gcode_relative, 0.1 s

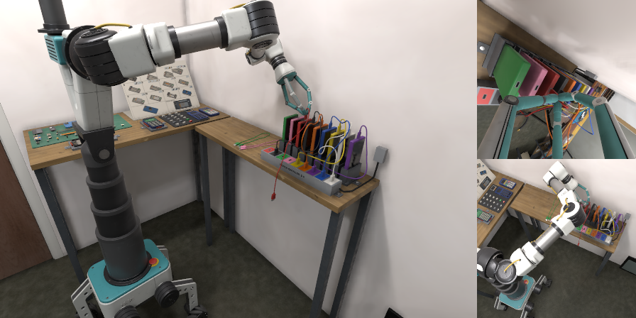R 656 -352 1039, -3 -68 -73, -5 -73 68, 0, tips 0 -3 197, 5 6 199, -5 5 199. Base. Camera -181 -922 1358, 58 66 -47, 75 -66 0

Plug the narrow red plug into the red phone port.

G91 G1 X-0.3 Y0.3 Z-2.1 A0.0 B0.0 C0.0 S24.6
